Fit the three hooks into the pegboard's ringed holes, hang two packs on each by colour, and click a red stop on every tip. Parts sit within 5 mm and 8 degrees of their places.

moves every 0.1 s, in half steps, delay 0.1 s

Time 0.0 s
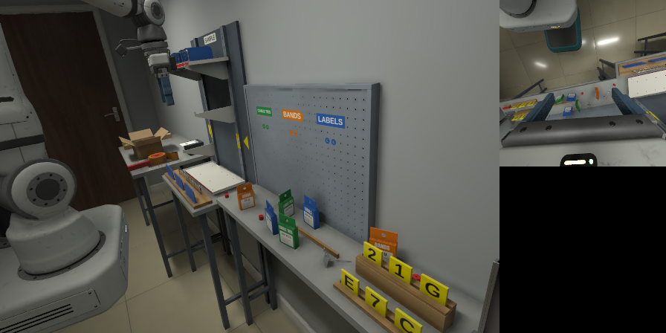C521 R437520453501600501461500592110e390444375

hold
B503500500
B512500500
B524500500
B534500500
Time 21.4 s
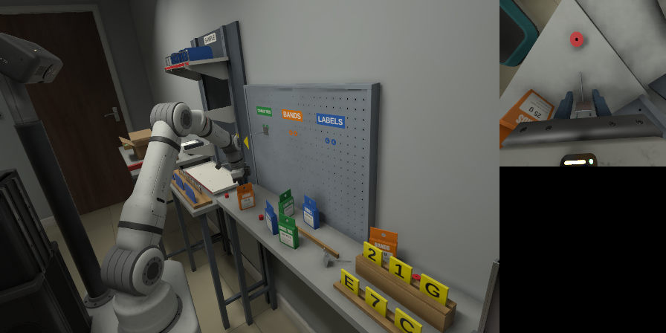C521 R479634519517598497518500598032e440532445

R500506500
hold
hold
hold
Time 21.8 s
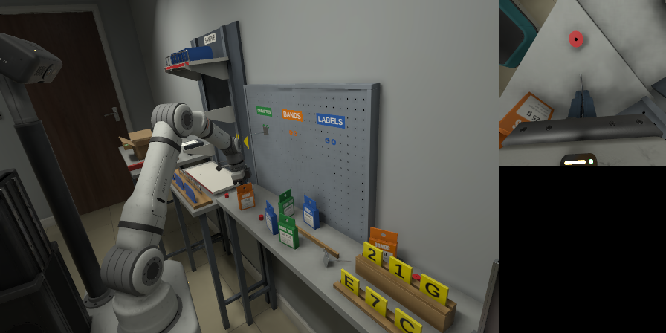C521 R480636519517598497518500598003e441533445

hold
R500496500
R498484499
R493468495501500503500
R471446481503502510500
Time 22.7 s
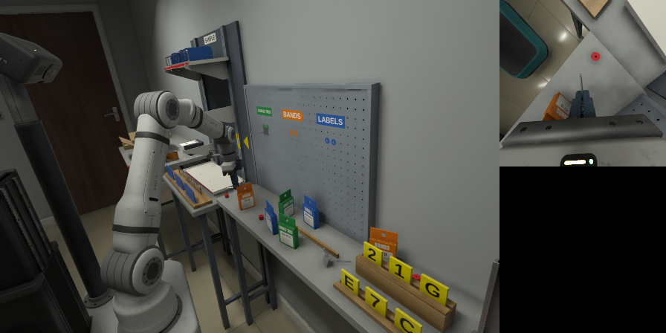C521 R467620510503600502521497598002e436523433

R437474405519512554500
R470502406519514558500
R504524418519512560500
R538540437517510559500
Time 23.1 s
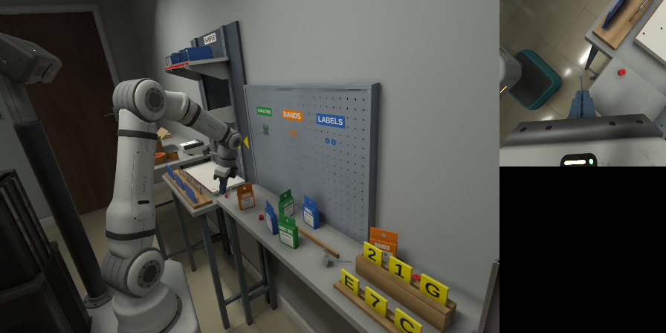C521 R458617490467593516531495595002e434514414

R561548456514508554500
R560544475510506542500
R547534487505504527500
R529524496503500516500
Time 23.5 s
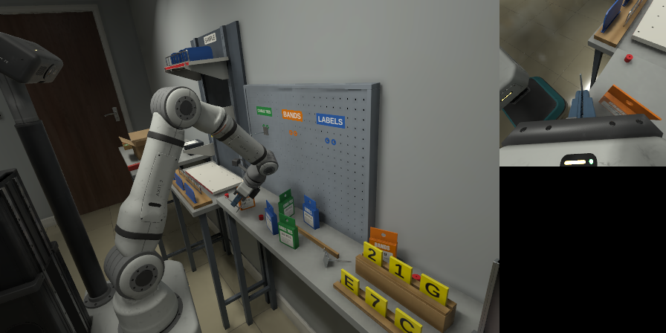C521 R469626482438574526537498593002e452521418

R517520500501500509500
R509514499
R501510498500500500518
hold
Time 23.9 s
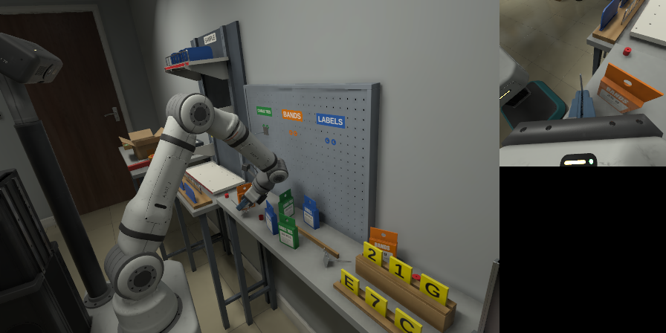C521 R472629482434570527537500593002e460526421

hold
hold
hold
hold
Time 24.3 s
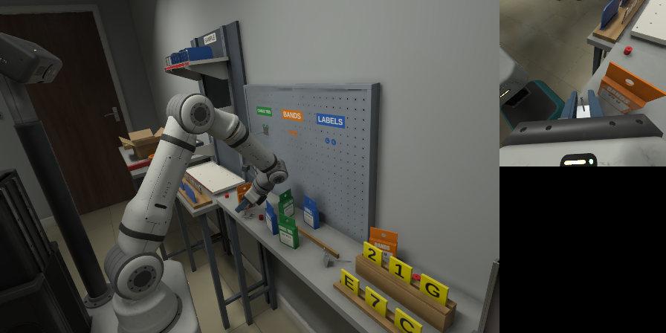C521 R472630482434570527537500593020e460526421

R500498500499500497510
R503496499496500492500
R505492498492500480500
R508486496483500460500
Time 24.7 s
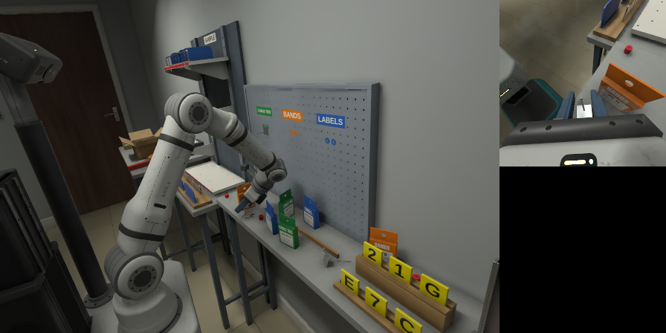C521 R473629482439575525537500593030e457524420

R511480493476500442500
R513476494474500437500
R515478495474500442500
R511482498482498455500
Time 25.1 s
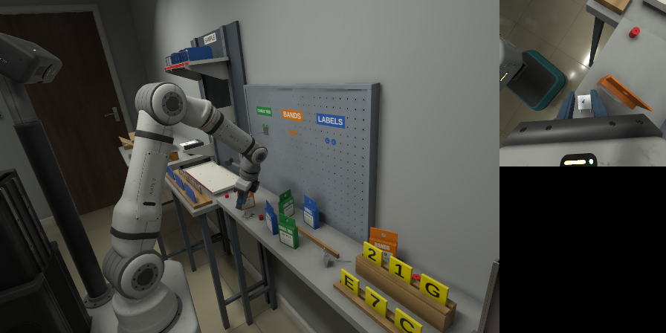C521 R475625481471595512537500593030e445517416

R507488498489498473500
R505494498494500487500
hold
hold
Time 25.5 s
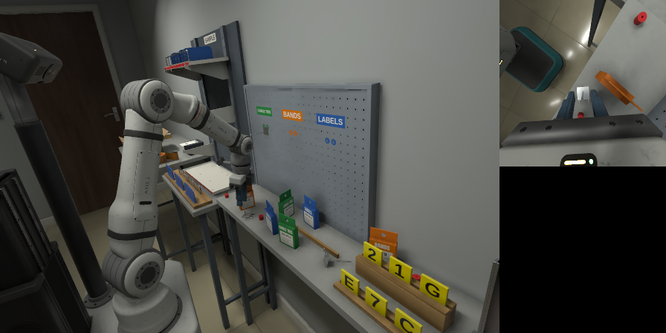C521 R476623480488599505537500593030e438515414

R500500500500500500470
hold
hold
hold
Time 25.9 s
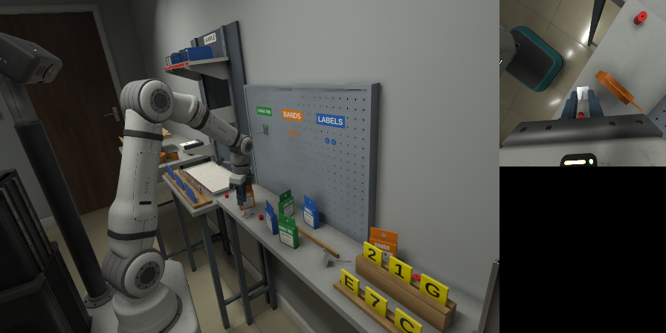C521 R476623480488599505537500593015e438515414

hold
hold
R499498497
R499488497
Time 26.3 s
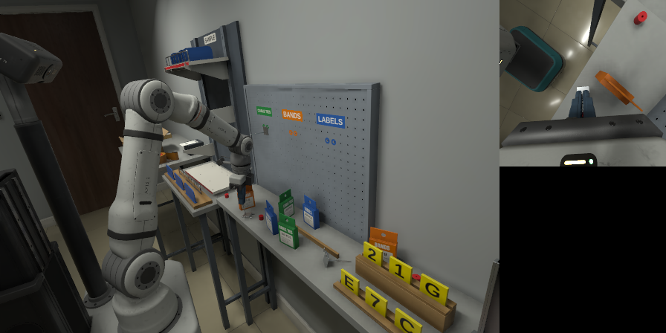C521 R476623480488599505537500593002e438515414

R503470499
R511440498501492498500
R524414494502482494500
R538396488504468489500
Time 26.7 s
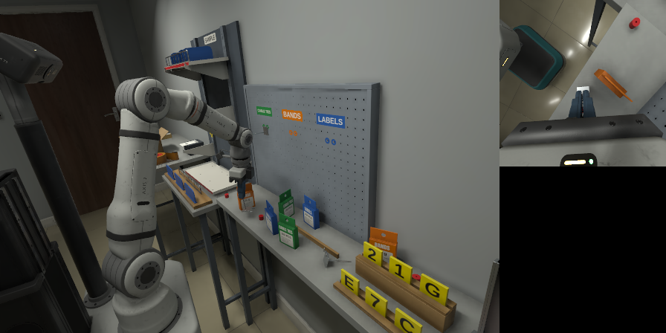C521 R478614480489599505533499594002e437514411

R550390484505456485500
R560390481504450482500
R565392479505446481500
R567394480503444480500
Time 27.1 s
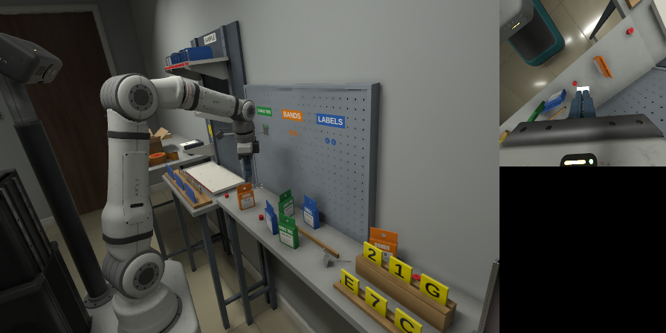C521 R489591476499600506501494600002e433511404

R571396481501446479500
R573396486499448478500
R576400489497452480500
R569412497497464484500
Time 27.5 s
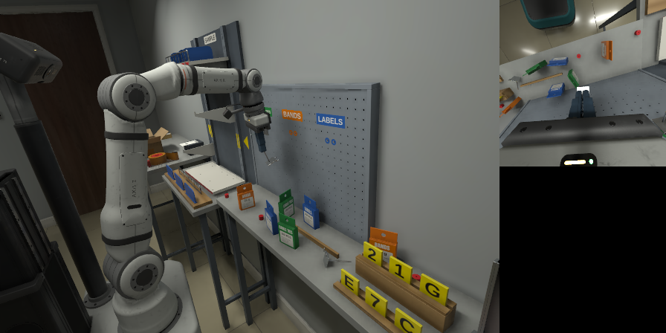C521 R504569473511599509462496592002e433510401

R560430505498476489500
R543454509498486493500
R526476510
R512490507
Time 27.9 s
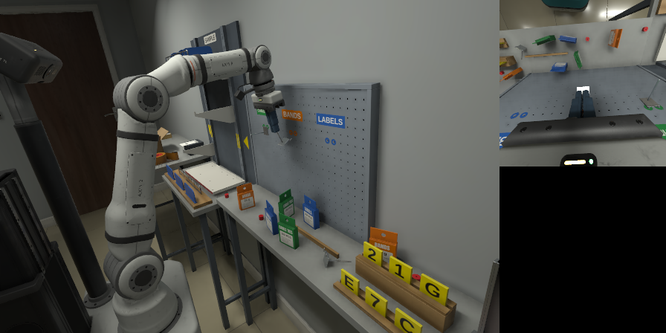C521 R515556474516598509448501585002e439512404

hold
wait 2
R502498501
R504496501503500499500
R505494504
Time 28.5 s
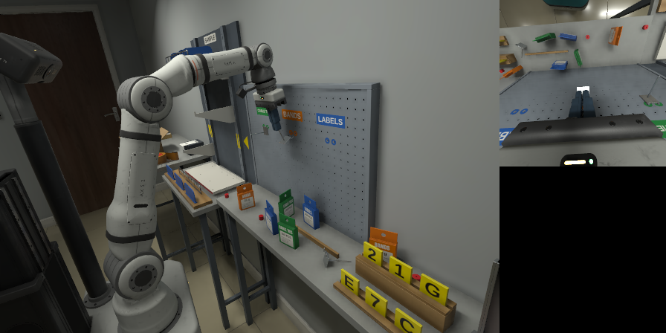C521 R516555474517598509448501585002e440513406

R505492504
R507494505
R507494505
R507494505
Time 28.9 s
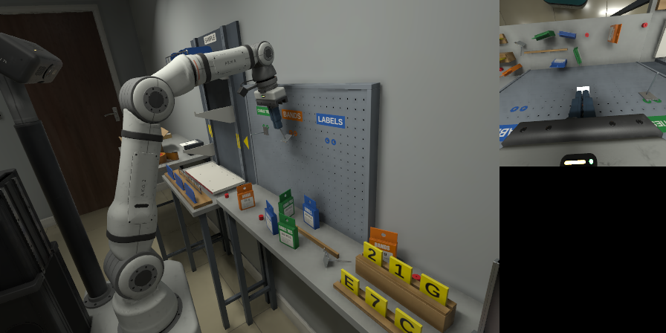C521 R517554475517598510448500585002e441513406

R507496505
R509496503
R509496503
R507496505
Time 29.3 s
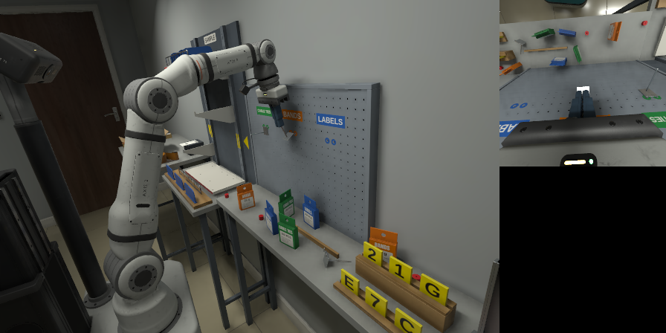C521 R519552476517598510448500585002e443514408

R507496505
R505498504
hold
hold
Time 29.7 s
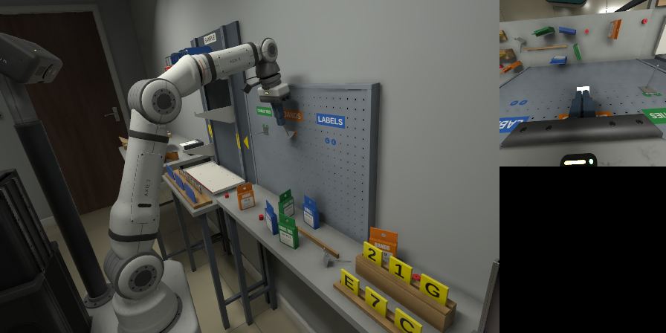C521 R520552477517598510448500585002e444515409

R500502500504500495500
R498504499506500489500
R496506499508502484500
R496508499511502481500
